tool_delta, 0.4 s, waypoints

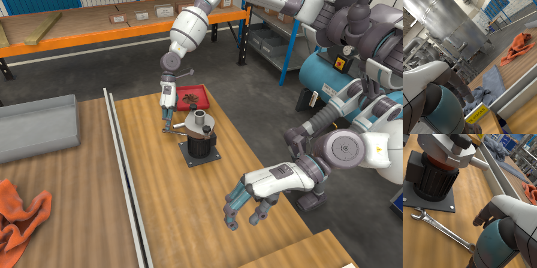R -129 766 927, -1 100 1, -17 1 -99, 83, tips 21 -13 152, 22 127 154, 8 54 93. L 106 541 301, -35 89 -30, 88 42 21, 43, tips 21 -26 153, 30 -90 155, 6 -90 154. Base. Camera 1528, 1 68 73, 100 -2 0

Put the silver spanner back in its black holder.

R511507506500500500479t500516501i500487501m500500500 L500500500500500500499t501499500m500500500 B500500500
